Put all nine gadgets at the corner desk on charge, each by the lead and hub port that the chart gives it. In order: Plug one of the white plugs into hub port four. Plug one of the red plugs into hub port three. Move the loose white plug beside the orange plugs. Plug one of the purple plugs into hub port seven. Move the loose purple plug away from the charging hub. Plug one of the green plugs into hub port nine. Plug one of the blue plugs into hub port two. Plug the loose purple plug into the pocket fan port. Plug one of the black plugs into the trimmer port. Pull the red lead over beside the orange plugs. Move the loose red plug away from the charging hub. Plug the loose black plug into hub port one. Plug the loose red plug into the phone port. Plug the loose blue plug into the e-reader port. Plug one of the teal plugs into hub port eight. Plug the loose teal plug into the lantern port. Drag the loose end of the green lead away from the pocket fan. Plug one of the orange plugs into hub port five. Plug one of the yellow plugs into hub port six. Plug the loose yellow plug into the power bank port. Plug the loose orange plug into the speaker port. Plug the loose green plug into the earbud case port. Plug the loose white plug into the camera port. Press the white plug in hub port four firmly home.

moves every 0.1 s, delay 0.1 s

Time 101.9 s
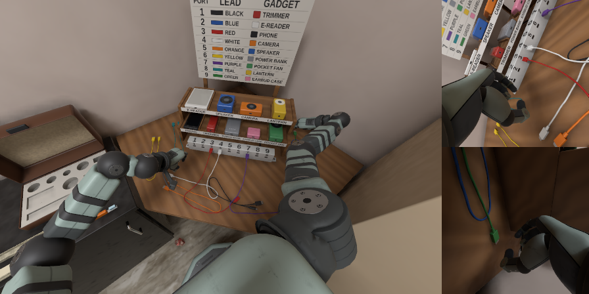C552 R606648399512582556402500521016t514519590i514559592m505536562r491534555e568606324 L458635332493598516450511414011t514478591i514444592m506464562r491466555e407601253 E465552

hold
hold
R499499498
R499501498
R498510495500501501500
R497519492499503501500
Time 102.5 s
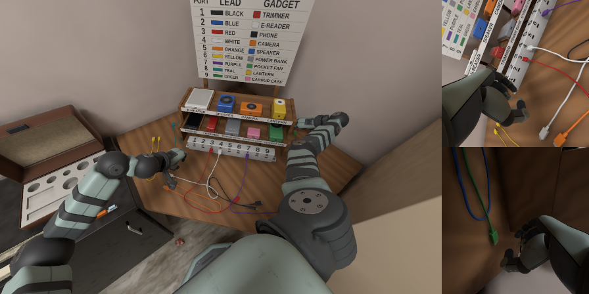C552 R606649399512582557402500520016t514519590i514559592m505536562r491534555e568606324 L458635332493598516450511414011t514478591i514444592m506464562r491466555e407601253 E465552

R497521493
R499517496
R500513498
R500508499t500502500i500498500
R499503499t500505500i500495500
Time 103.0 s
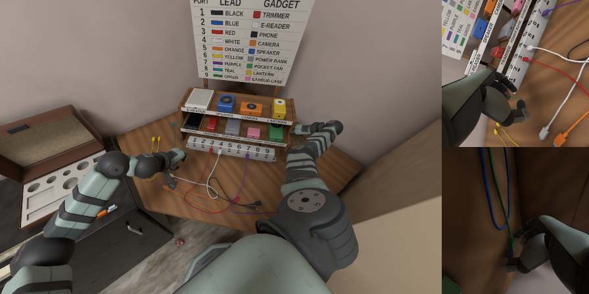C552 R605658397512582556403499523016t514519590i514559592m505536562r491534555e568610322 L458635332493598516450511414011t514478591i514444592m506464562r491466555e407601253 E465552

Ri500495500
Rt501504500i501495500
Ri501495500
Ri501495500
Rt500502500i500495500
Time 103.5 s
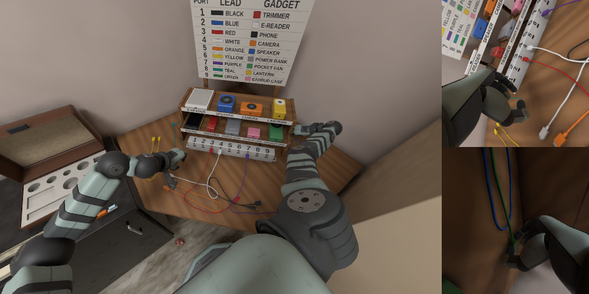C552 R605659397512582556403499523007t515525591i515553592m505536562r491534555e569610322 L458635332493598516450511414011t514478591i514444592m506464562r491466555e407601253 E465552

Rt500503500i500497500
Rt500500499i500498499
Rt500502498i501497498m500500497r500500498
hold
Rt501504499i501496499r500500497
R500499498m500500497
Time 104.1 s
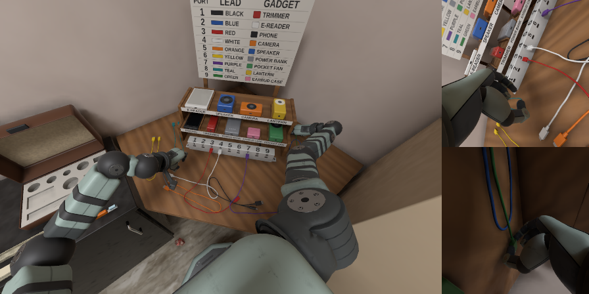C552 R605659397512582555403499523006t514525590i515551591m505537560r491534554e569610322 L458635332493598516450511414011t514478591i514444592m506464562r491466555e407601253 E465552

Ri500496499r500500498
Ri500495498m500500497r500500498
R500499498t500505498i501494497m500500497r500500498
R500494499t501510496i502489495r500501498
R500487498501501500500t501513494i503487493
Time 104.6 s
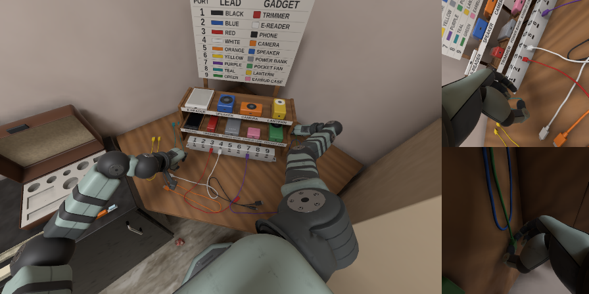C552 R605659397512582555403499523005t515526590i515550592m505537556r491534551e569610322 L458635332493598516450511414011t514478591i514444592m506464562r491466555e407601253 E465552

R500481496501504500500t501509496i502491495m500501498r500501498
R499478493500509500500t500507497i501493496r500501498
R500478491499516499500
R501480490500522500500m500500499
R503481489500525500500r500501499
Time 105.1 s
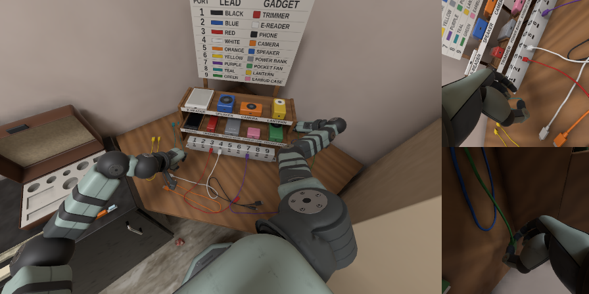C552 R606650395520582553406500535005t515526590i515550592m505538554r491535548e559612324 L458635332493598516450511414011t514478591i514444592m506464562r491466555e407601253 E465552

R505481488500526500500
R507481487499526500500
R508481486500526500500
R507484487500522500500
R506488489500516500500
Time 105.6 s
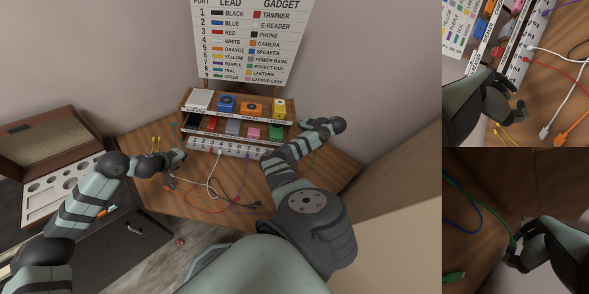C552 R609641388541583538433500574005t515526590i515550592m506537553r491536547e545619322 L458635332493598516450511414011t514478591i514444592m506464562r491466555e407601253 E465552

R504493493500509500500
hold
hold
hold
B498503500
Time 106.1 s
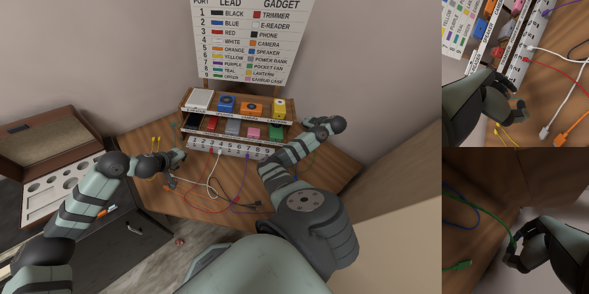C552 R611638385547583531445500583005t515526590i515550592m506537553r491536547e544622319 L458635332493598516450511414011t514478591i514444592m506464562r491466555e407601253 E465552

B492511500
B484522501
B476533501
B469542501
B465548501
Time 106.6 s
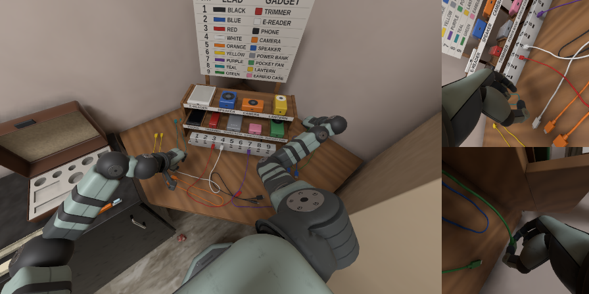C552 R611638384547583531445500583005t515526590i515550592m506537553r491536547e543622317 L458635331493598516450510414011t514478591i514444592m506464562r491466555e406600251 E465551

B463551502
L501500500 B464550502
B467546501
B472539501
B478530501
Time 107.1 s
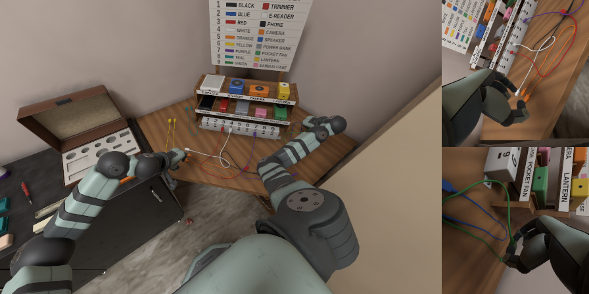C552 R611637386547583531445500583005t515526590i515550592m506537553r491536547e545622320 L459635332493598517450511414011t514478591i514444592m506464562r491466555e407601254 E465552

B486519501
hold
hold
hold
hold
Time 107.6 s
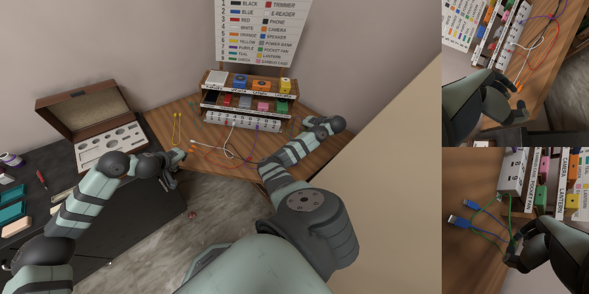C552 R611638386547583531445500583005t515526590i515550592m506537553r491536547e545622320 L458635333493598517450511414011t514478591i514444592m506464562r491466555e407601254 E465552

hold
hold
hold
hold
hold
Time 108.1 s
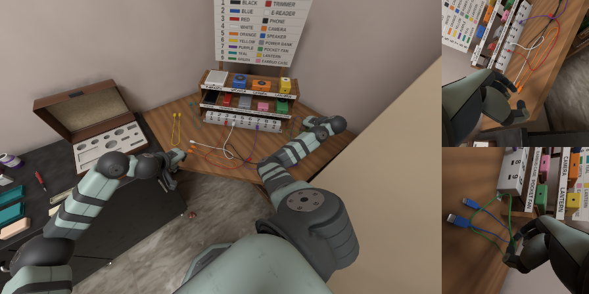C552 R611638386547583531445500583005t515526590i515550592m506537553r491536547e544622319 L458635332493598517450511414011t514478591i514444592m506464562r491466555e407601253 E465552

hold
hold
hold
hold
hold
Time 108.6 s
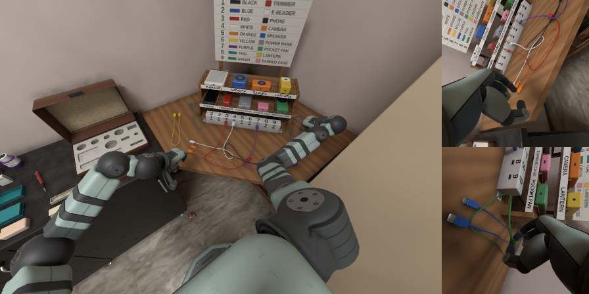C552 R611638385547583531445500583005t515526590i515550592m506537553r491536547e544622319 L458635332493598516450511414011t514478591i514444592m506464562r491466555e407601253 E465552

Re499495504
hold
Rt501508497i502492495e501493506
Rt500507497e502492507
Re503490508
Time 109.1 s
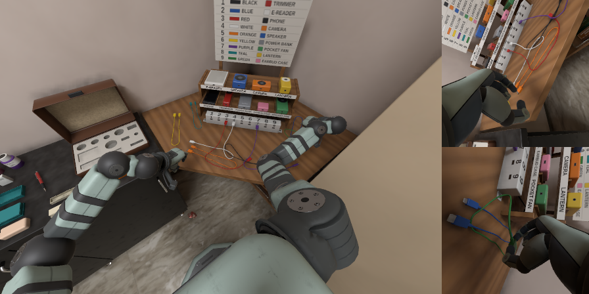C552 R611638385547583531445500583005t515526590i515550592m506537553r491536547e544620321 L458635332493598516450511414011t514478591i514444592m506464562r491466555e407601253 E465552

Ri501492496e503490507
Re503489508
Re503487509
R500498499e502485510
Re503482510
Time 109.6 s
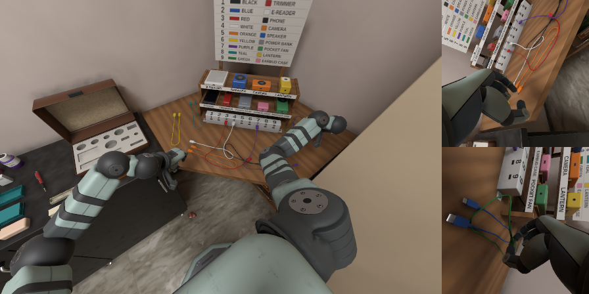C552 R611638385547583531445500583005t514525590i515550592m506537553r491536547e546615325 L458635332493598516450511414011t514478591i514444592m506464562r491466555e407600253 E465552

Re502480511
Re500477513
R500498498e499474514
Re499471513
Re499469512
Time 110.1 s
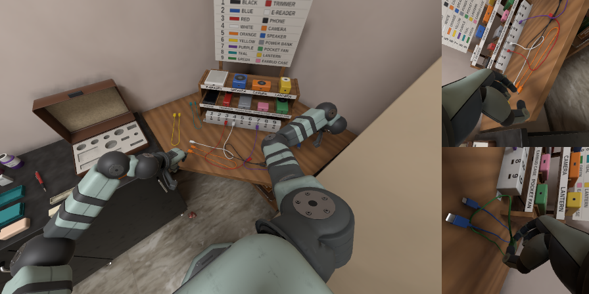C552 R611638385547583531445500583005t514525590i515550592m506537553r491536547e546604330 L458635332493598516450511414011t514478591i514444592m506464562r491466555e407601253 E465552

R500498499e500467511
Re500466510
R501497498e501465509
R501497498500500499500e503463506
Re505463504
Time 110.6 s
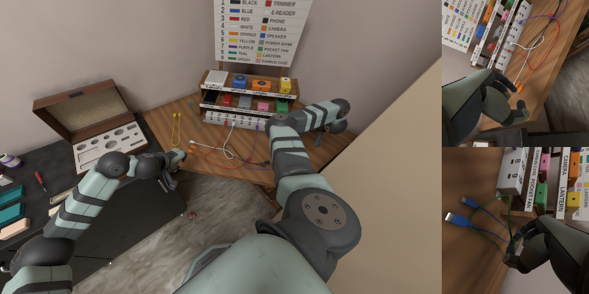C552 R611638385546583531445500583005t514525590i515550592m506537553r491536547e547587335 L458635332493598516450511414011t514478591i514444592m506464562r491466555e407601253 E465551

Re507465501
Re510464499
R494497493500504500500e496471499
R483494484500510501500e474480501
R472491475500515501500e452486500
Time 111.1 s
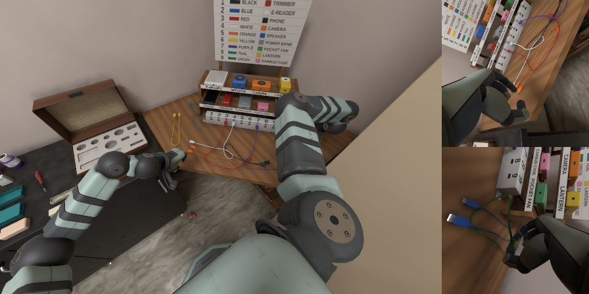C552 R609638384548583529448500585005t514525590i515550592m506537553r491536547e549569336 L458635332493598516450511414011t514478591i514444592m506464562r491466555e406601253 E465552

R466490470500518501500t501508497i502492495
R464490467500520501500t501510496i502490494
R464491466500521501500t501511495i502489493
R465495466499517502500t501513494i502487492
R465500465499511504500t502515493i503486491
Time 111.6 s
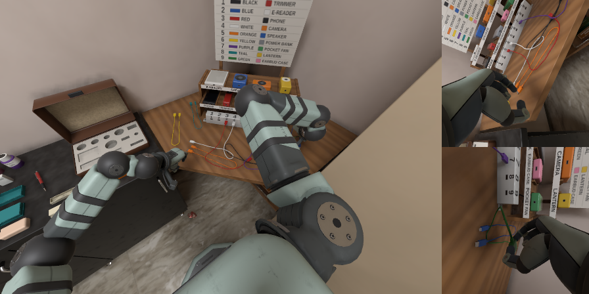C552 R592633368553584512479499598005t514525590i515550592m506537553r491536547e521561333 L459635332493598516450511414011t514478591i514444592m506464562r491466555e407601253 E465552

R467507465499504507500t502513494i503487492e477495489
R469513465498497509500t501508497i500492495m500501499e501490498
R470517466497492510500e523482505
R470518467497490511500
R477513476498493509500t501510496i502490494
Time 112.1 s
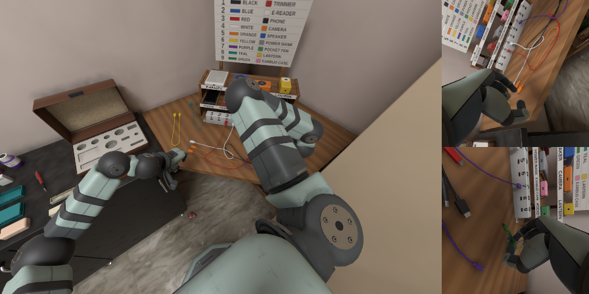C552 R574640350541591509478500598006t515525591i515550592m505538552r491536547e514555329 L459635332493598516450511414011t514478591i514444592m506464562r491466555e408601253 E465552

R489505489t501511495i503489493
Rt501510496i502490494
R499499499t500507497i500492496
Rt501507497
hold
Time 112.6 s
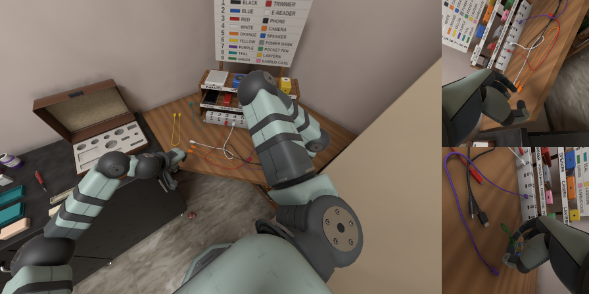C552 R570642346535593510474500596006t515526591i516550592m505538552r491536547e522552331 L459635332493598516450511414011t514478591i514444592m506464562r491466555e407601253 E465552

hold
hold
R494495510500492498500
R488492521500485494500
R488493524502481491500
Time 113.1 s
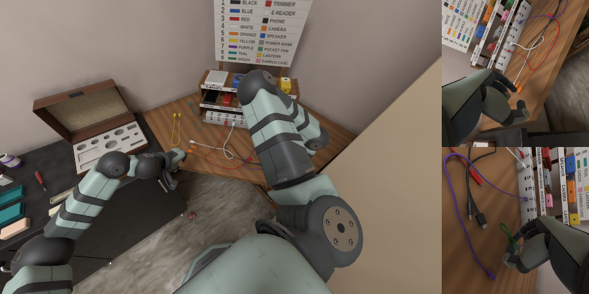C552 R568641349536593512467501594006t515525591i515550592m505538552r491536547e521551331 L459635332493598516450511414011t514478591i514444592m506464562r491466555e407601253 E465552

R492496522506479490500
R497499522508478491500e526496506
R500501523509478492500i502492495e540492507
R501502524509477494500t501510496i502490494e549491506
R501502524507477495500t500507497i501493496e551492502
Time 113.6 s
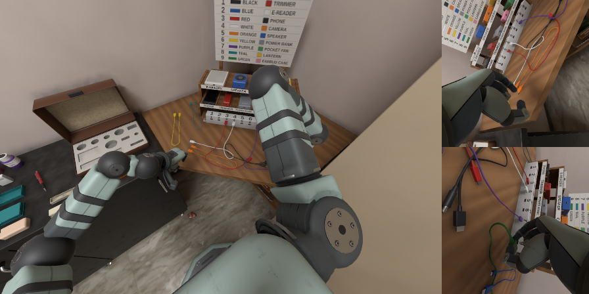C552 R565640363541583538434499575006t515525591i515550592m505538552r491536547e528549331 L459635332493598516450511414011t514478591i514444592m506464562r491466555e407601253 E465552

R500503526503476497500t500508497i501492496e547495499
R500504528500475499500i501493496e542498498
R501504529498475500500t501507497e535506499
R502504527497476500500t501508496i502492495e527514501
R501504523498479500500t501510496i502490495e524514500
